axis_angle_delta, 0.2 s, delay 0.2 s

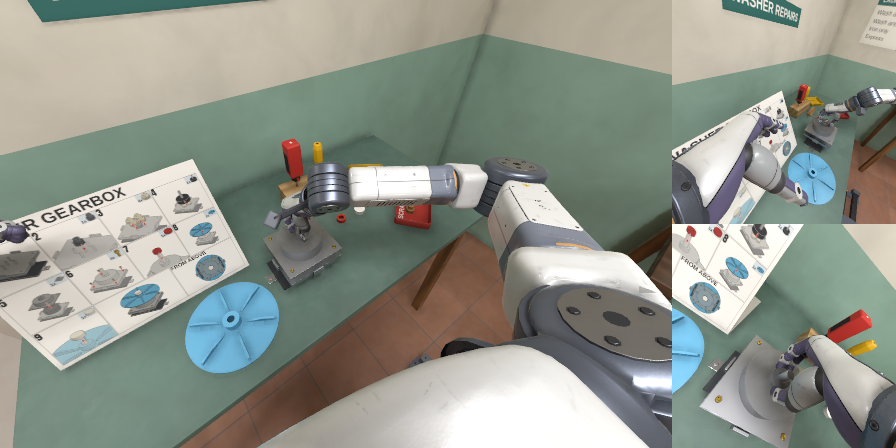R 515 -146 125, -1 0 -100, 98 19 -1, 25, tips 16 26 124, 24 66 126, 6 66 124, -10 42 56, -22 42 51. L 479 279 328, -32 -66 -68, -87 49 -7, 96, tips 15 12 123, 21 -106 124, 4 -106 125, -13 -107 122, -28 -104 102. Base. Head -28 48. Camera 120 -37 599, 59 -31 -74, -47 -88 0

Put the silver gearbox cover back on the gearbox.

right position: -0.1 0.0 -0.9; gripper: 1.0; thumb: 0.3 2.2 -0.7; index: -0.2 -1.3 -0.4; middle: 0.0 -0.9 -0.4; ring: 0.0 -0.1 0.0; little: 0.0 0.0 0.0
left position: -0.1 0.0 0.0; thumb: 0.0 0.0 0.0
base: 0.0 0.0 0.0
head: 0.1 0.0
